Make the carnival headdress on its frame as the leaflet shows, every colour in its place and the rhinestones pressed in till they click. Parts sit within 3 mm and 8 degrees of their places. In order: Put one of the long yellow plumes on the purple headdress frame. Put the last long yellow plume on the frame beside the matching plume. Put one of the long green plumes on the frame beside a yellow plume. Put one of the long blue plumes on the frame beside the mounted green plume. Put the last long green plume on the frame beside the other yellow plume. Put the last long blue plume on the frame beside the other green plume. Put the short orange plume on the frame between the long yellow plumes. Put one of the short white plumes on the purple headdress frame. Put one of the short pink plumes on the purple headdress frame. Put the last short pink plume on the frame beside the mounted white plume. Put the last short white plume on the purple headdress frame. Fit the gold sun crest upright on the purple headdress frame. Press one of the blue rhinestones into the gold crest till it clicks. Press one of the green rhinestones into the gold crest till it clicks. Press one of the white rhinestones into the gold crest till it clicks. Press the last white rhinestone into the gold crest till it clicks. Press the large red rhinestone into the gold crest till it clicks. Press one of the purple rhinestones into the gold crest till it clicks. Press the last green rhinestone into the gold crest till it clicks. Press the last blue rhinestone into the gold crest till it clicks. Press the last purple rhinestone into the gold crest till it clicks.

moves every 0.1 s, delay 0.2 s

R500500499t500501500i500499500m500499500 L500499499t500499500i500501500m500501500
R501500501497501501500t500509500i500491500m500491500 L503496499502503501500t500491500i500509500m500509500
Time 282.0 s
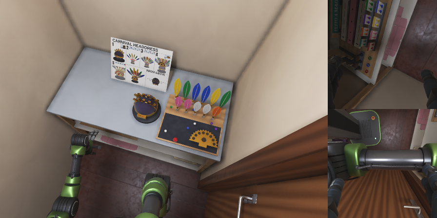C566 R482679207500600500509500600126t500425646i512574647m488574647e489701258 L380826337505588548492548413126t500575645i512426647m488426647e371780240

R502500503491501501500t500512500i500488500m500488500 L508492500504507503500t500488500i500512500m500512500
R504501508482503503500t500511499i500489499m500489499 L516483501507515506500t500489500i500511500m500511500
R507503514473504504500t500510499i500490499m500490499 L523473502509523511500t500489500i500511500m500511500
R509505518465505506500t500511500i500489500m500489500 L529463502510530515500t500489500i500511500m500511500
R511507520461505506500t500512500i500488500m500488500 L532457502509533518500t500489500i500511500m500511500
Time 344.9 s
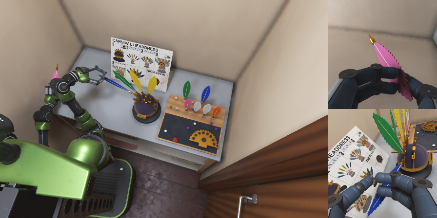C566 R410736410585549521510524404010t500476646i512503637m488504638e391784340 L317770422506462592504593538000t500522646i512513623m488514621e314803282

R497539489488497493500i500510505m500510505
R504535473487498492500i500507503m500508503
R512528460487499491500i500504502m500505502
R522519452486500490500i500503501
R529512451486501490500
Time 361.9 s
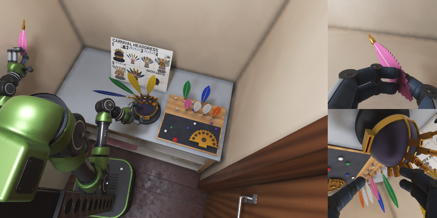C566 R460757364551570550450476584057t500463645i512537647m488536647e425721265 L318688422506462592503592538000t500522646i512513623m488514621e314722283

R471487511476470484500
R470487511476471483500
R469487511475472482500
R468487511475473482500
R468488511474473481500
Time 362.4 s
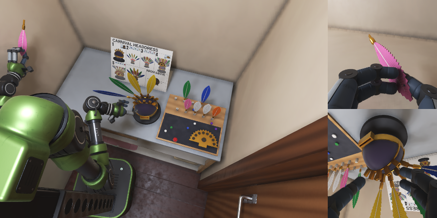C566 R447751369546576546417519552057t500463645i512537647m488536647e430722271 L318688422506462592503592538000t500522646i512513623m488514621e314722283

R468488511474474480500
R467489511474475480500
R466489511474475479500
R465489511474475479500
R464489511474475479500
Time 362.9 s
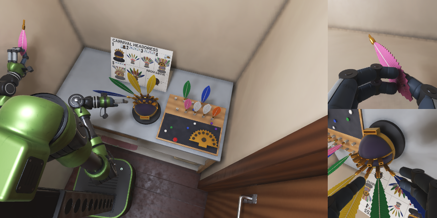C566 R433746374553577534417556502057t500463645i512537647m488536647e429723281 L318688422506462592503593538000t500522646i512513623m488514621e314722283

R464490511474476478500
R463491511475475478500
R462492510476474478500
R461492510476473479500
R460492510477472480500
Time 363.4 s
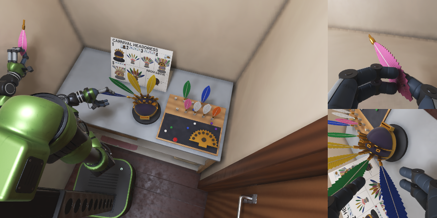C566 R417742380567569527449569450057t500463645i512537647m488536647e424724289 L318688422506462592503593538000t500522646i512513623m488514621e314722283

R460493509478471481500
R459494508479469483500
R459495507480468485500
R462496506482469488500
R468497504486472492500
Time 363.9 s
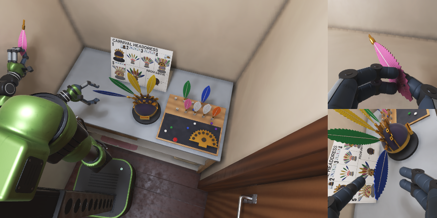C566 R399739385572559536499553416057t500463645i512537647m488536647e422724292 L318688422506462592503593538000t500522646i512513623m488514621e314722283

R479499502490479496500
R490502501493486499500
R506507501
R518511500
R518509499
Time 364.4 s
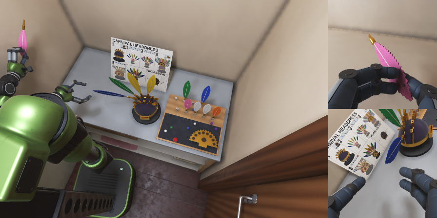C566 R388738387564560549533536413057t500463645i512537647m488536647e424724289 L318688422506462592503592538000t500522646i512513623m488514621e314722283

R510505499
R503501499
hold
hold
hold
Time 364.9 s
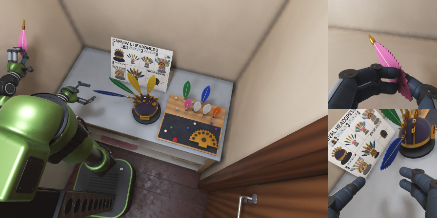C566 R393741387563560549534535413057t500463645i512537647m488536647e427724287 L318688422506462592503592538000t500522646i512513623m488514621e314722283

hold
R501500499
hold
R501500499
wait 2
R510497495500498503500
R520496492501497506500
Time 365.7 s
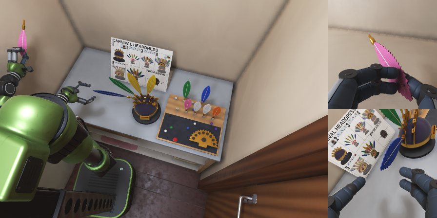C566 R393742387563560549534535413057t500463645i512537647m488536647e427724287 L318688422506462592503593538000t500522646i512513623m488514621e314722283

R528501492
R530509495
R527513497
R521513499
R513509499
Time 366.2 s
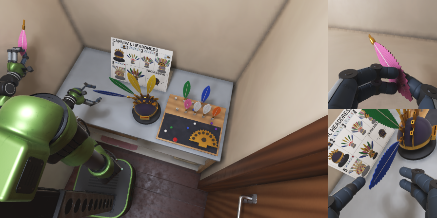C566 R403744385558563551534538414057t500463645i512537647m488536647e434722278 L318688422506462592503592538000t500522646i512513623m488514621e315722283

R507505499
R504502499
hold
hold
hold
